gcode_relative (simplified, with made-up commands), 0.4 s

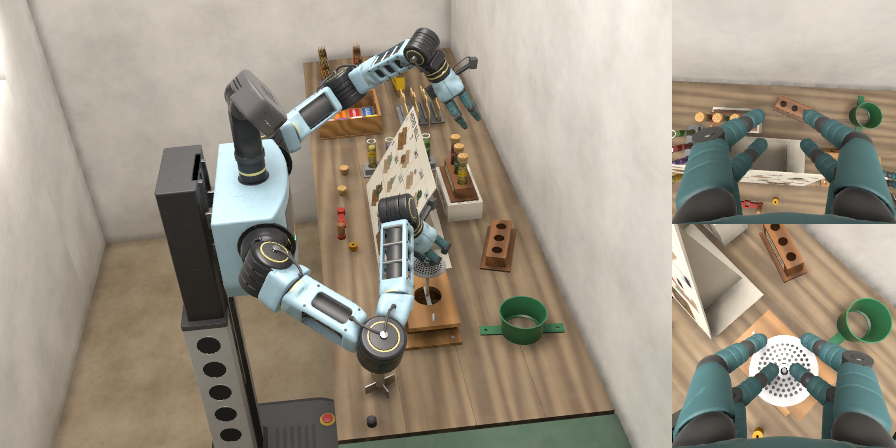R 435 -37 995, 37 35 -86, 72 -70 2, 34, tips 19 -25 131, 19 25 131, -19 14 129, -19 -13 129. L 569 228 1203, 50 2 -87, 5 -100 0, 39, tips 19 27 131, 19 -28 131, -19 -27 131, -19 27 131. Base. Camera 211 -1458 2175, 1 80 -60, 99 -7 -8

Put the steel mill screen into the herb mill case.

T1 G91 G1 X-0.2 Y0.0 Z-1.0 A0.0 B0.0 C0.0 S33.7
